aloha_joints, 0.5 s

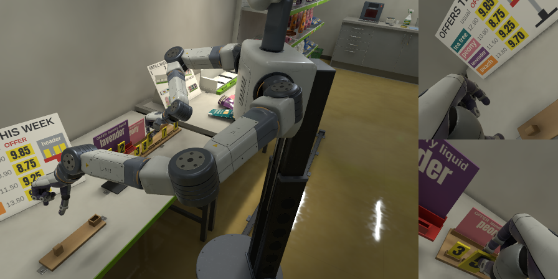R joints 74 38 -113 125 23 -111 135, 454 -210 166, 21 -18 -96, 73 -63 27, 0, tips 15 37 124, 17 52 126, 7 44 64, -9 41 57, -21 40 52. L joints 74 43 -87 75 63 -41 3, 705 251 191, 17 20 -97, -82 57 -2, 32, tips 15 -14 124, 15 -79 125, 6 -43 74, -10 -40 66, -21 -39 60. Torso joints 798. Base. Camera 382 920 831, -14 -84 -52, -99 12 8
[1.285, 0.743, -1.521, 1.318, 1.103, -0.714, 0.050, 0.33, 0.015, -0.014, 0.124, 0.015, -0.079, 0.125, 0.006, -0.043, 0.074, -0.010, -0.040, 0.066, -0.021, -0.039, 0.060, 1.292, 0.671, -1.974, 2.189, 0.396, -1.931, 2.349, 0.00, 0.015, 0.037, 0.124, 0.017, 0.052, 0.126, 0.007, 0.044, 0.064, -0.009, 0.041, 0.057, -0.021, 0.040, 0.052, 0.798, 0.000, 0.000, 0.000]

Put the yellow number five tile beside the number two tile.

[1.284, 0.743, -1.521, 1.319, 1.101, -0.713, 0.052, 0.34, 0.015, -0.015, 0.124, 0.015, -0.079, 0.125, 0.006, -0.044, 0.074, -0.010, -0.040, 0.065, -0.021, -0.039, 0.060, 1.472, 0.366, -1.930, 2.034, 0.676, -2.010, 2.395, 0.00, 0.017, 0.047, 0.121, 0.018, 0.043, 0.122, 0.007, 0.045, 0.062, -0.010, 0.043, 0.055, -0.021, 0.042, 0.051, 0.799, 0.000, 0.000, 0.000]
